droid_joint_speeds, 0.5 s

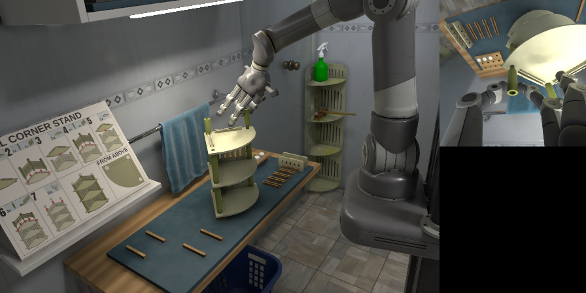R joints 77 -2 53 114 -12 49 -98, 541 -215 372, 38 -20 -90, 49 87 2, 16, tips 0 -21 176, 30 94 176, 0 18 178, -30 104 173. Torso joints 711. Base. Camera 100 949 802, 40 -82 -42, -91 -40 -9

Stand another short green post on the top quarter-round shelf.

[-0.01, 0.03, 0.00, 0.03, -0.02, -0.05, 0.05, 1.00, 0.000, 0.000, 0.000, 0.000, 0.000, 0.000, 0.000, 0.000, 0.000, 0.000, 0.000, 0.000, 0.000, 0.000, 0.000, 0.000]
